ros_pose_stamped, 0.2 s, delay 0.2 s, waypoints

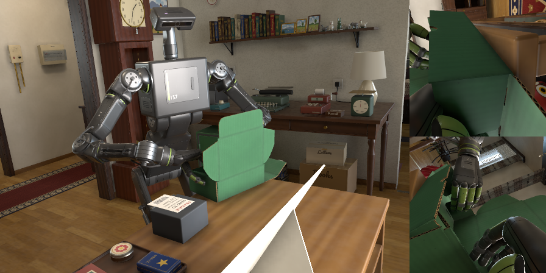R 475 -145 73, 50 41 -76, -8 90 43, 27, tips 15 21 124, 21 63 125, 4 64 124, -12 60 122, -27 62 109. L 462 65 33, 83 6 -56, -8 100 -1, 0, tips 14 -39 124, 21 -51 126, 4 -51 123, -13 -51 122, -28 -48 109. Base. Camera 1386 -717 490, -82 52 -25, 55 83 -7
right_pose: {position: {x: 0.4747, y: -0.1448, z: 0.0733}, orientation: {x: 0.020, y: 0.938, z: 0.225, w: 0.263}}
right_gripper: {position: 0.0267}
right_thumb: {thumb_x: 0.0154, thumb_y: 0.0214, thumb_z: 0.1236}
right_index: {index_x: 0.0211, index_y: 0.0626, index_z: 0.1246}
right_middle: {middle_x: 0.0045, middle_y: 0.0638, middle_z: 0.1243}
right_ring: {ring_x: -0.0123, ring_y: 0.0599, ring_z: 0.1217}
right_little: {little_x: -0.0271, little_y: 0.0618, little_z: 0.1091}
left_pose: {position: {x: 0.4622, y: 0.0652, z: 0.0330}, orientation: {x: -0.038, y: 0.882, z: 0.014, w: 0.469}}
left_gripper: {position: 0.0000}
left_thumb: {thumb_x: 0.0142, thumb_y: -0.0391, thumb_z: 0.1241}
left_index: {index_x: 0.0213, index_y: -0.0507, index_z: 0.1258}
left_middle: {middle_x: 0.0045, middle_y: -0.0513, middle_z: 0.1234}
left_ring: {ring_x: -0.0130, ring_y: -0.0508, ring_z: 0.1218}
left_little: {little_x: -0.0282, little_y: -0.0476, little_z: 0.1090}
base: {forward: 0.0000, left: 0.0000, turn_left: 0.000}

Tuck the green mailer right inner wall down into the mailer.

right_pose: {position: {x: 0.4774, y: -0.1464, z: 0.0598}, orientation: {x: 0.000, y: 0.931, z: 0.111, w: 0.348}}
right_gripper: {position: 0.0057}
right_thumb: {thumb_x: 0.0151, thumb_y: 0.0283, thumb_z: 0.1233}
right_index: {index_x: 0.0211, index_y: 0.0569, index_z: 0.1243}
right_middle: {middle_x: 0.0045, middle_y: 0.0596, middle_z: 0.1245}
right_ring: {ring_x: -0.0123, ring_y: 0.0568, ring_z: 0.1217}
right_little: {little_x: -0.0272, little_y: 0.0604, little_z: 0.1091}
left_pose: {position: {x: 0.4614, y: 0.0676, z: 0.0228}, orientation: {x: -0.038, y: 0.882, z: 0.017, w: 0.470}}
left_thumb: {thumb_x: 0.0200, thumb_y: -0.0749, thumb_z: 0.1053}
left_index: {index_x: 0.0185, index_y: -0.0284, index_z: 0.1146}
left_middle: {middle_x: 0.0044, middle_y: -0.0445, middle_z: 0.1199}
left_ring: {ring_x: -0.0120, ring_y: -0.0460, ring_z: 0.1199}
left_little: {little_x: -0.0270, little_y: -0.0470, little_z: 0.1087}
base: {forward: 0.0000, left: 0.0000, turn_left: 0.001}
